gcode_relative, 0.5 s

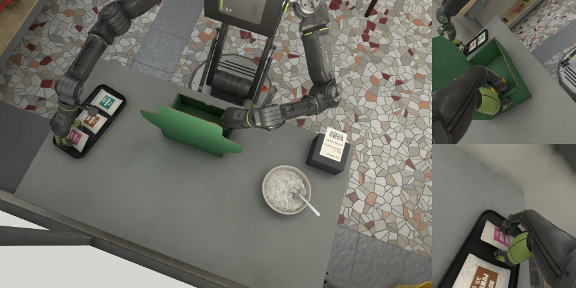R 693 -425 28, 1 0 -100, 97 -26 0, 38, tips 15 22 124, 24 75 125, 6 76 125, -10 41 60, -21 41 55. L 462 110 78, 0 -1 -100, 1 100 -1, 4, tips 15 -36 124, 23 -55 126, 6 -56 125, -10 -42 56, -22 -41 51. Base. Camera 893 154 1134, -30 -7 -95, -34 94 4

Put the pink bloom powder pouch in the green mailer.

T1 G91 G1 X0.1 Y0.0 Z4.3 A0.0 B0.0 C0.0 S13.7
T1 M100 (thumb) -0.2 7.8 -1.1
T1 M100 (index) 0.0 -5.7 -0.8
T1 M100 (middle) 0.7 -5.7 -0.7
T1 M100 (little) -0.7 0.3 -1.1
T2 G91 G1 X0.0 Y0.0 Z0.0 A0.0 B0.0 C0.0 S0.0
